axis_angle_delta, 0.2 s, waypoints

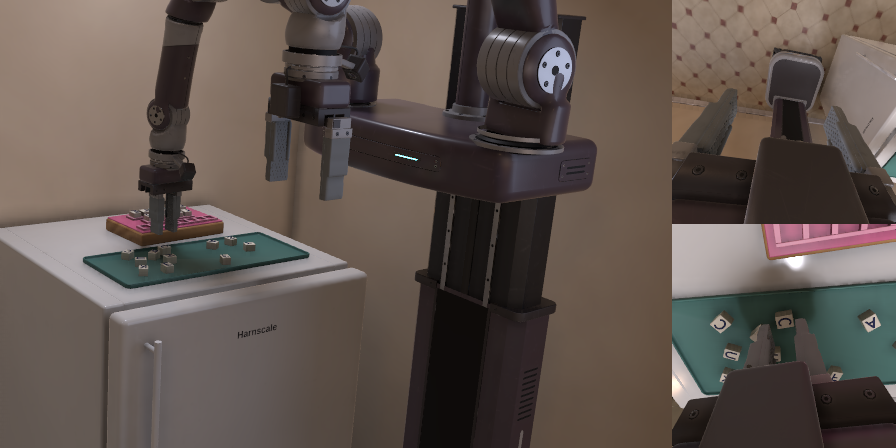R 169 -552 60, 0 -1 -100, -99 -12 0, 25. L 392 134 321, 0 0 -100, 0 -100 0, 94. Base. Camera 1075 960 554, -65 -72 -26, -76 65 8

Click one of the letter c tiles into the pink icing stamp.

right position: 0.0 0.0 -0.7; rotation: 0.31 -0.30 0.90 0.1
left position: 0.0 0.0 0.0; rotation: -0.82 -0.57 0.08 0.1
base: 0.0 0.0 0.0
